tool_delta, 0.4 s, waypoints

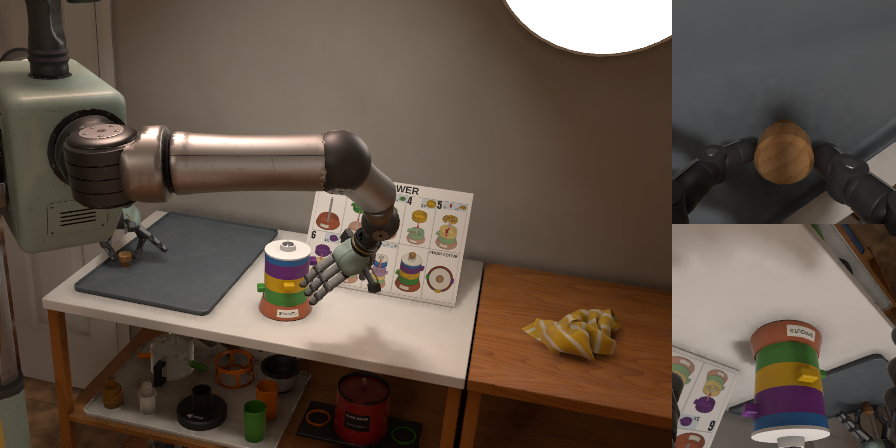R 48 769 1460, -32 84 44, -81 0 -59, 126, tips 0 -75 145, 23 74 147, 0 74 147, -23 74 147. L -520 899 1807, 0 100 0, -90 0 -44, 33, tips 0 26 145, 23 -103 129, 0 -25 146, -23 -98 133. Base. Camera 937, 2 39 92, 100 -6 0

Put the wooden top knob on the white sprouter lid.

R500500500t500500500i500500500m500500500r500500500 L500500500500500500482t500487496i500506506m500519494r500504503 B500500500
